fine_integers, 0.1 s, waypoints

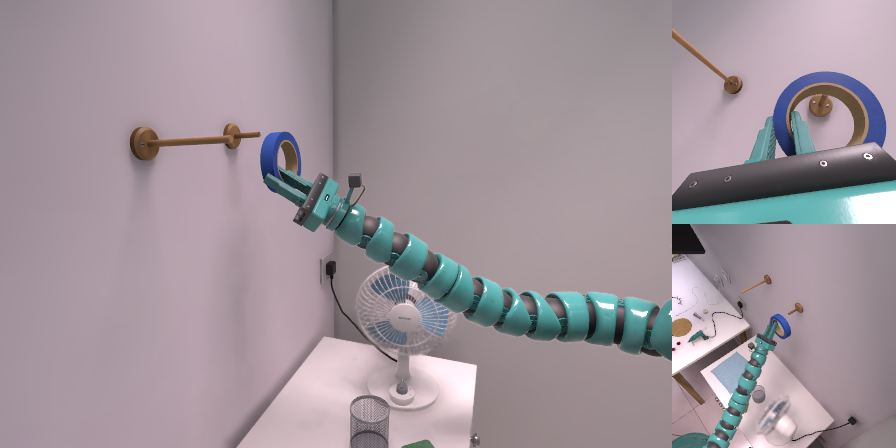R 875 95 1393, 73 42 54, 16 -87 46, 22. Camera 386 748 1508, 46 -85 -25, -88 -48 0
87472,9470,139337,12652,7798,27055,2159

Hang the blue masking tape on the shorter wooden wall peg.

87468,9447,140688,12696,7810,27036,0
